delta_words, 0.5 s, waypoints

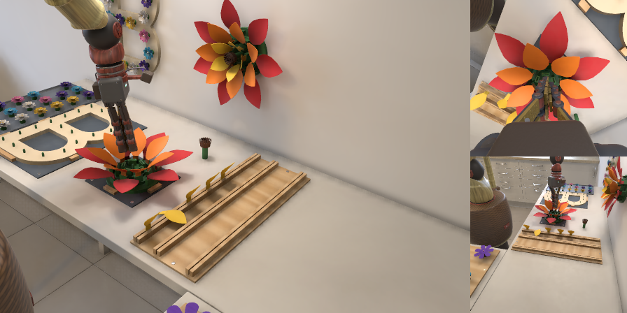R -233 561 975, 15 99 -8, -7 9 99, 0. Base. Camera 647, 3 51 86, 100 -6 0

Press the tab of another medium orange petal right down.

R left 17 up 5 near 9 ccw 40 open 1 B500500500
